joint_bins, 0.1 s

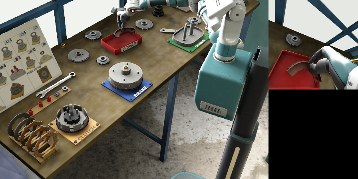R joints 105 52 -120 72 -111 58 -110, 675 -425 942, 0 -1 -100, 76 -65 0, 0, tips 15 39 124, 24 53 126, 6 53 125, -10 43 56, -22 42 50. Torso joints 663. Base. Camera -75 1145 2044, 29 -69 -67, -91 -42 3

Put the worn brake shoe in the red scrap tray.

125 129 127 131 125 126 133 0 128 128 128 128 128 128 128 128 128 128 128 128 128 128 128 128 128 128 128
